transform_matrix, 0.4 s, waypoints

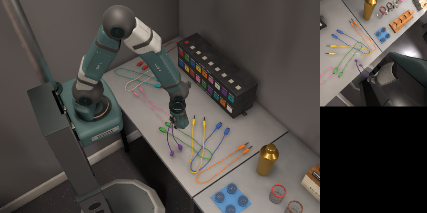R 341 -117 316, -19 61 -77, 15 -75 -64, 0, tips 15 39 125, 16 53 126, 7 44 65. Base. Camera -37 -884 1497, 24 57 -78, 89 -46 -6
matrix: 0.971 0.146 -0.190 0.341 0.234 -0.755 0.613 -0.117 -0.054 -0.640 -0.767 0.316; gripper: 0.000; thumb: 0.015 0.039 0.125; index: 0.016 0.053 0.126; middle: 0.007 0.044 0.065
base: 0.000 0.000 0.000

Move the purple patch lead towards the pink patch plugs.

matrix: 0.971 0.146 -0.191 0.339 0.234 -0.755 0.613 -0.103 -0.054 -0.639 -0.767 0.311; thumb: 0.016 0.048 0.122; index: 0.018 0.044 0.122; middle: 0.007 0.044 0.064
